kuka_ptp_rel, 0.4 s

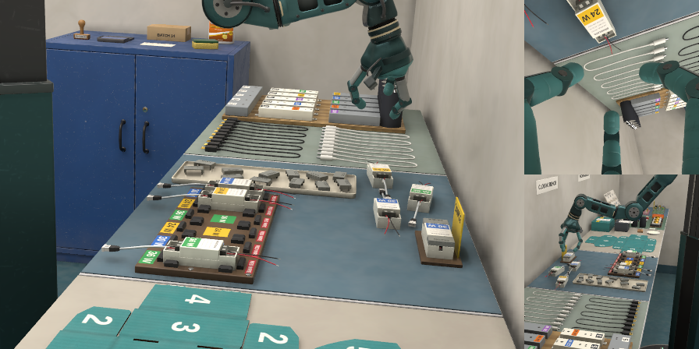R joints 25 30 75 -6 -81 -112, 584 -165 179, 32 42 -85, -14 91 39, 62, tips 0 -39 152, 34 20 152, -34 19 153. Torso joints 829. Base. Camera -401 -1351 462, 49 82 -28, 86 -50 5

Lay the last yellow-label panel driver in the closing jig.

PTP_REL {A1 -7.52, A2 4.21, A3 -6.83, A4 -7.58, A5 7.51, A6 -12.64}
GRIP(61.8)
